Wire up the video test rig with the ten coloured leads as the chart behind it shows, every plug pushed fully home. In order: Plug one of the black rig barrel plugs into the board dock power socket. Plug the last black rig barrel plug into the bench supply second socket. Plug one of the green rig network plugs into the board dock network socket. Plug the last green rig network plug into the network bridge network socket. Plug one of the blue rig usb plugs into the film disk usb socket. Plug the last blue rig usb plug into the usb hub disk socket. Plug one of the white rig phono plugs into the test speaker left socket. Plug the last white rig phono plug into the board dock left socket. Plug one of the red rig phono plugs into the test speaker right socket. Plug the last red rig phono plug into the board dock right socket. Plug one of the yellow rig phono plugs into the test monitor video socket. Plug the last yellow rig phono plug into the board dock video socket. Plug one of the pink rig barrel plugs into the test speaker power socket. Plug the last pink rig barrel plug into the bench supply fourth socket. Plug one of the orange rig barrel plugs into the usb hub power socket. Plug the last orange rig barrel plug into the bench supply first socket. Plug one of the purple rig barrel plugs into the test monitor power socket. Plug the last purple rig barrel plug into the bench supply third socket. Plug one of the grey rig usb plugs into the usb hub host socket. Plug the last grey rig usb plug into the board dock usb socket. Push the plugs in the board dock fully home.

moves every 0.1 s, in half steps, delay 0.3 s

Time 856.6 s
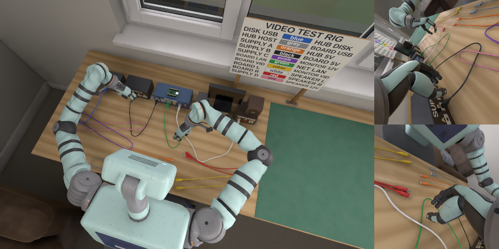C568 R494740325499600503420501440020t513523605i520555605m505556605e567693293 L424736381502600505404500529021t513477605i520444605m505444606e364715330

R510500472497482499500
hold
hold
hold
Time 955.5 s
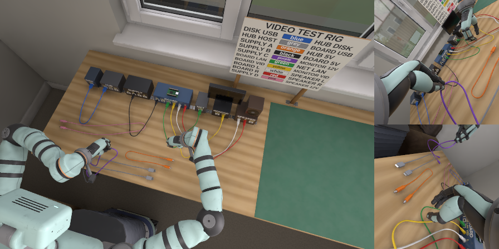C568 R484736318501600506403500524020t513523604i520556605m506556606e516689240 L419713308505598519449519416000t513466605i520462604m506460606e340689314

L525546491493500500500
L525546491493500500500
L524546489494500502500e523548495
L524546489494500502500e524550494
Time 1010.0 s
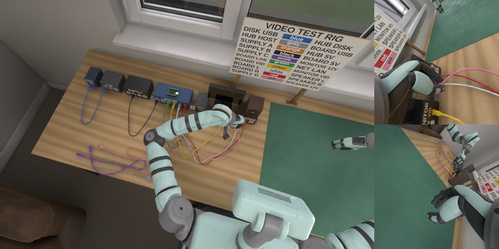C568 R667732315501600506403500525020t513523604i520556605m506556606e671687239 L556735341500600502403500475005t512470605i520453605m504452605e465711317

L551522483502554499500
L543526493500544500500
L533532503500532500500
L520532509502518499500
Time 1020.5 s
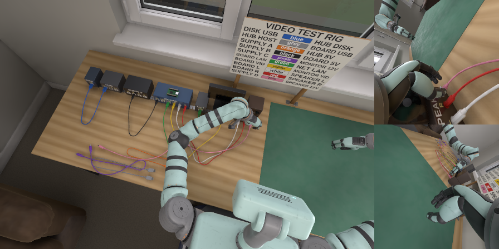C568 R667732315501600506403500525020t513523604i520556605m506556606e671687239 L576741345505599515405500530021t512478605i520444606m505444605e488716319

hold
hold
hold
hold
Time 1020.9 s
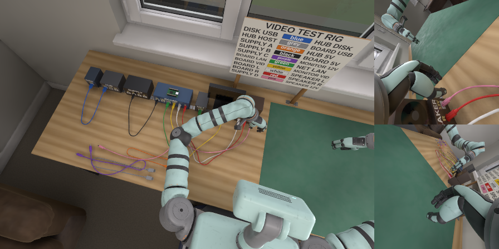C568 R667732315501600506403500525020t513523604i520556605m506556606e671687239 L577736340501600506403500526020t512477605i520444606m505444605e490713320

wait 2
B500503500
B500512500
B499525500
B499537500
B498547499
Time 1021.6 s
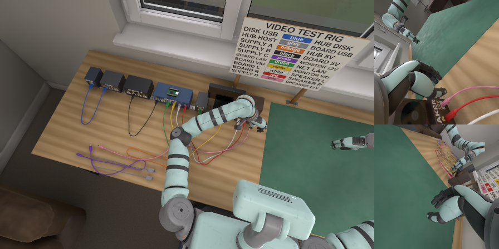C568 R666732315501600506403500525020t513523604i520556605m506556606e669687240 L577736340501600506404500526020t512477605i520444606m505444605e487713321

B498555499
B498560500
B498561500
B498560500
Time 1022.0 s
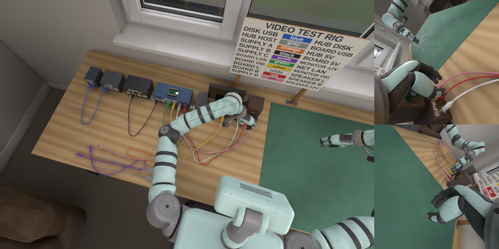C568 R648732319501600506403500526020t513523604i520556605m506556606e649687244 L559736344502600505404500526020t512477605i520444606m505444605e468713325

B498556500
B499548500
B499538500
B499527500
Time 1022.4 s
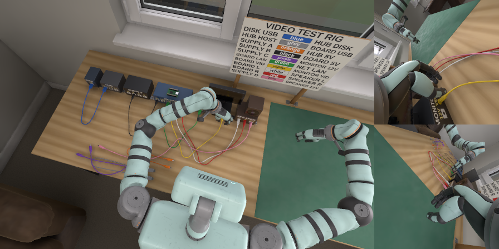C568 R622732326502600506403500526020t513523604i520556605m506556606e624687250 L533736350502600505404500526020t512477605i520444606m505444605e443713332

B499514500
hold
hold
hold
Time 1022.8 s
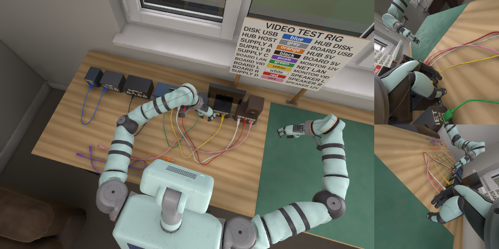C568 R607732329502600506403500526020t513523604i520556605m506556606e612687253 L518736354502600505404501526020t512477605i520444606m505444605e431713334

hold
hold
hold
hold
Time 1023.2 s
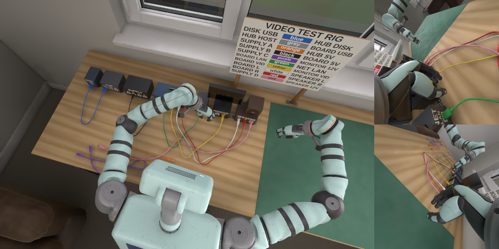C568 R608732329501600506403500526020t513523604i520556605m506556606e612687253 L519736354501600506404500526020t512477605i520444606m505444605e431713334

hold
Le508510497
Le514522496
L496498498e517530494
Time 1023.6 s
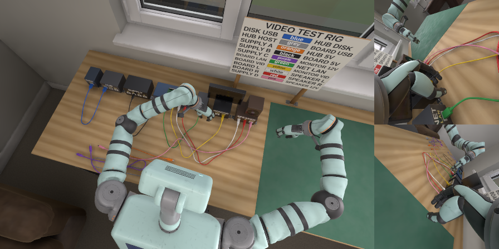C568 R608732329501600506403500526020t513523604i520556605m506556606e612687253 L518736354502600506404500526020t512477605i520444606m505444605e431713334

L482498495500498500500e500532493
L463498491500496500500e475524495
L440500484500492500500e446518495
L420500483500490500500e424514493
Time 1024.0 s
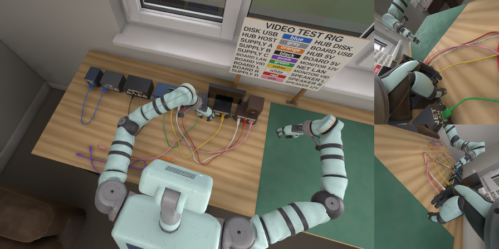C568 R608732329501600506403500526020t513523604i520556605m506556606e612687253 L518736354502600505404500526020t512477605i520444606m505444605e432718333

L403500480498488501500e409512488
L392502477498486501500
L388504475498486501500
L387504473498486501500
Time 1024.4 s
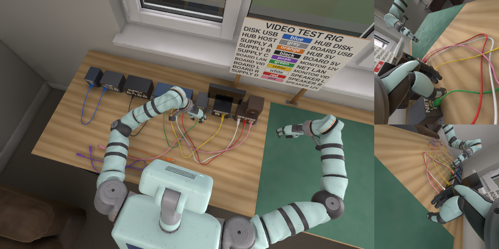C568 R608732329501600506403500526020t513523604i520556605m506556606e612687253 L503736350502600506402500520020t512477605i520444606m505444605e415721331

L385502475496484501500
L385502475496480501500
L388504475497474502500e395484427
L387504476497470502500e399476415
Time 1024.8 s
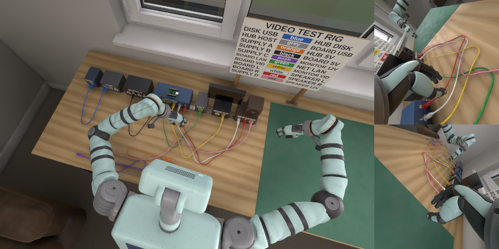C568 R608732329501600506403500526020t513523604i520556605m506556606e612687253 L479738345501600506400501508020t512477605i520444606m505444605e389721321

L387504476497466499500e404464400
L387504473497462499500e414462391
L387504473497456502500e432478389
L388504475497452502500e448506388
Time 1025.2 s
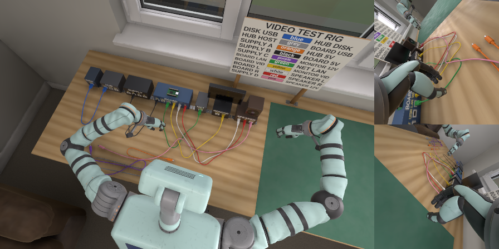C568 R608732329501600506403500526020t513523604i520556605m506556606e612687253 L454739339501600505401501487020t512477605i520444606m505444605e366715301

L388502475496448501500
L387502476496444501500
L387502476497442502500
L388504475497444502500
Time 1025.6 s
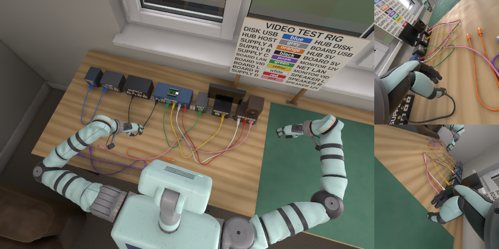C568 R608732329501600506403500526020t513523604i520556605m506556606e612687253 L430740334500600503411502454020t512477605i520444606m505444605e354717274

L398504476498448501500
L410502480498454501500e507516433
L428500485498462501500e506510451
L447500489498472501500e505502471
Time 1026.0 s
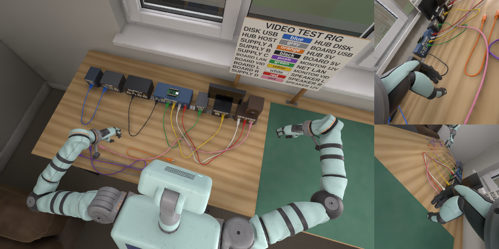C568 R608732329501600506403500526020t513523604i520556605m506556606e612687253 L408741329500600501434501425020t512477605i520444606m505444605e352723256

L470500494498484501500
hold
hold
hold
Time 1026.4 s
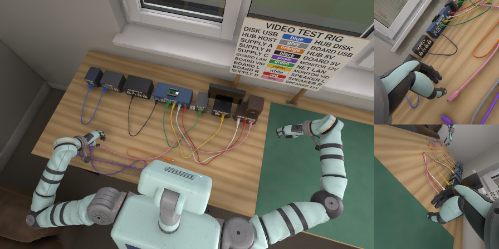C568 R607732329501600506403500526020t513523604i520556605m506556606e612687253 L391742325500600500459500409020t512477605i520444606m505444605e354726242

hold
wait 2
Le497488502
Le488456489
Le484426487
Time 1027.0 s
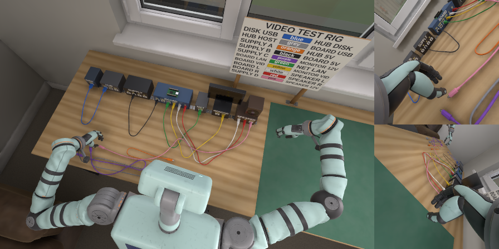C568 R607732329502600506403500526020t513523604i520556605m506556606e612687253 L391742325500600500460500408020t512477605i520444606m505444605e354726242

Le486420485
Le491422489
Le494420494
Le498420501
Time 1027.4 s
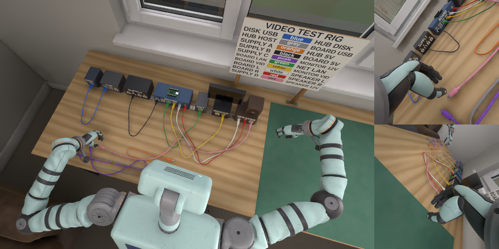C568 R607732329502600506403500526020t513523604i520556605m506556606e612687253 L391742325500600500460500408020t512477605i520444606m505444605e352717239

Le501440502
hold
hold
hold
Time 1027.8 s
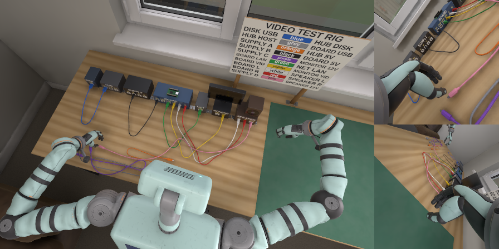C568 R607732329502600506403500526020t513523604i520556605m506556606e611687253 L391742325500600500460500408020t512477605i520444606m505444605e351696237

hold
L501512490e499516498
L503526486500502500500e499536496
L502534484e501534494
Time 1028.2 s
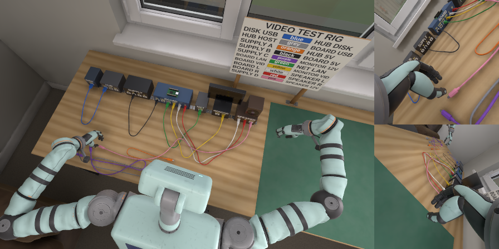C568 R607732329502600506403500526020t513523604i520556605m506556606e612688253 L391742325500600500460500408020t512477605i520444606m505444605e351696237

L502536484500502500500
L501532490
L501528494
L501522497
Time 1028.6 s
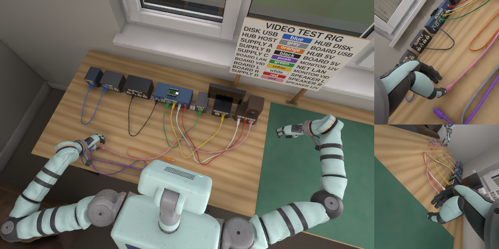C568 R607732329502600506403500526020t513523604i520556605m506556606e611687253 L392749322500600500459500409020t512477605i520444606m505444605e351703234

L499514498
L499506498
hold
hold
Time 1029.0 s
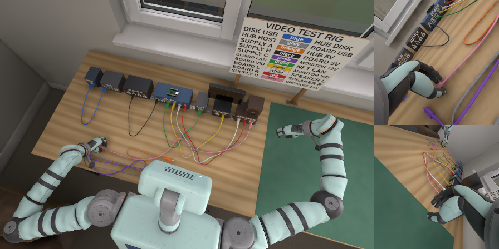C568 R608732329502600506403500526020t513523604i520556605m506556606e611687253 L392755322500600500459500409020t512477605i520444606m505444605e351705234

hold
Lt501500500
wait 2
Lt501495500i500505500m500505500
hold
Li500506500m500505500
Lt500494500i500507500m500505500
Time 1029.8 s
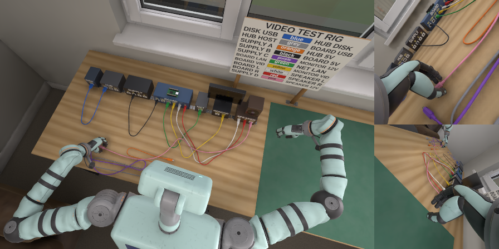C568 R608732329501600506403500526020t513523604i520556605m506556606e611687253 L392755322500600500459500409020t512477605i520444605m505444605e351705234

Lt500494500i500506500m500505500
Lt500493500i500507500m500505500
Lt500492499i500507499m500506499
Lt501490497i499504498m500503498
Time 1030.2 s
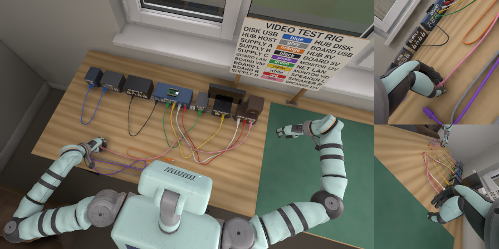C568 R608732329501600506403500526020t513523604i520556605m506556606e611687253 L392755322500600500459500409011t512474605i520451606m505450606e351705234

Lt502482493i498506496m500506496
Lt503476490i498508496m499508495
L497502499e503528501
Li498510496e508566497
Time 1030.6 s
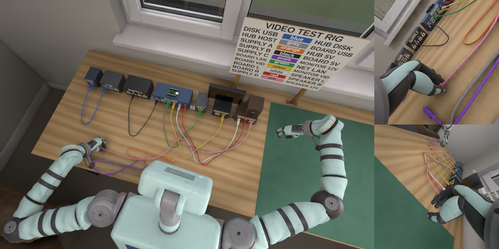C568 R608732329501600506403500526020t513523604i520556605m506556606e611687253 L392755322500600500459500409007t512473606i520455606m505453606e351705234

Lm500509496e516594499
Lt502479492i497510496e522598507
Le528598513
Le534598519
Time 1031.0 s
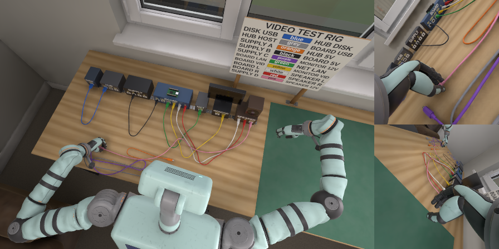C568 R608732329501600506403500526020t513523604i520556605m506556606e612688253 L392755321500600500459500409005t513471605i521454605m505452605e353717233

Le537594524
L500488500e521552525
L500468500e497502521
L509450511500512500500e477466541
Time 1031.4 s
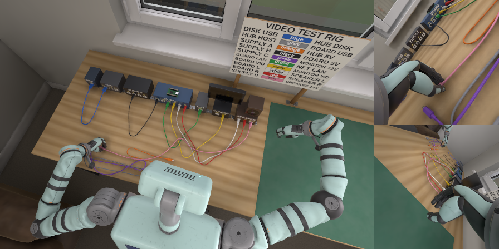C568 R608732329501600506403500526020t513523604i520556605m506556606e612688253 L392755322500600500459500409005t512470605i521454605m506452605e360738236

L525442527500526500500e468452568
L543444548500542500500e471452598
L558450567501556502500e482452622
L566458576503564501500e495450632
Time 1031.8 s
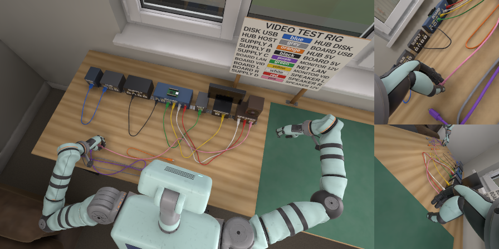C568 R607732329502600506403500526020t513523604i520556605m506556606e612687253 L394747324500600500453500412005t512471605i521455605m507452606e356733245

L566464576502566499500e509446630
L566476576502566499500e523450626
L568486575503564498500e537456622
L566498576503564498500e553476621
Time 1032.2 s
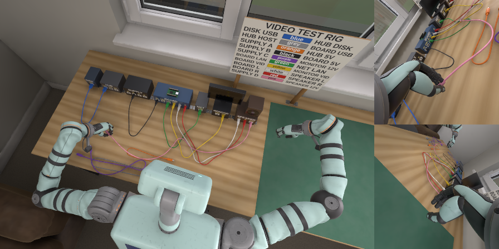C568 R607732329502600506403500526020t513523604i520556605m506556606e612687253 L406738339499600500420499440005t512471605i521455605m507452606e354721273

L565512577503564498500e573506622
L565520577503564498500e591524617
L566524572503562498500e604528609
L558528560504552499500
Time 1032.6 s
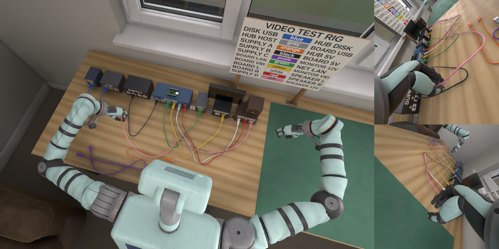C568 R608732329502600506403500526020t513523604i520556605m506556606e612687253 L419736355499600500402499479005t512471605i521455605m507452606e361715293

L544532550504536499500
L529532536504520499500
L515532523503508501500
L508524512
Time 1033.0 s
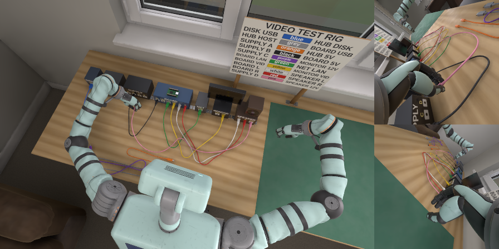C568 R608732329502600506403500526020t513523604i520556605m506556606e612687253 L433743372501600501404500527005t512471605i521455605m507452606e384719319

hold
L502500499
hold
hold
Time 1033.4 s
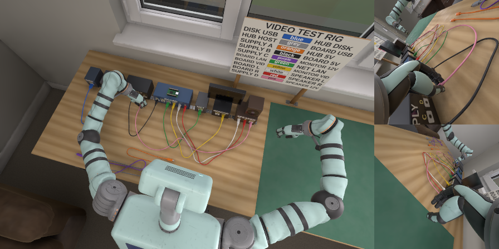C568 R608732329502600506403500526020t513523604i520556605m506556606e612687253 L436749377501600501406500533005t512471605i521455605m507452606e389722321

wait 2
L503498512498494501500
L505498526497488502500
L506498524498490501500
L506498520500494500500
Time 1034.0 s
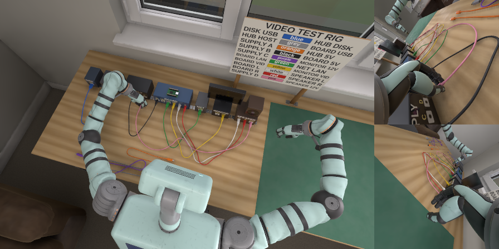C568 R608732329502600506403500526020t513523604i520556605m506556606e612687253 L436749378500600502405500532005t512471605i521455605m507452606e390722322

L504496514
L502496511500500500500
L502496506
hold
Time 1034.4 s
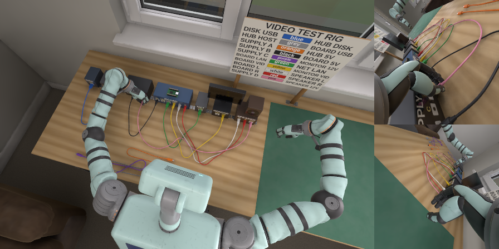C568 R608732329502600506403500526020t513523604i520556605m506556606e612687253 L438749384500600500403500526005t512471605i521455605m507452606e395720325

hold
L498498504
L498498508
L499496510
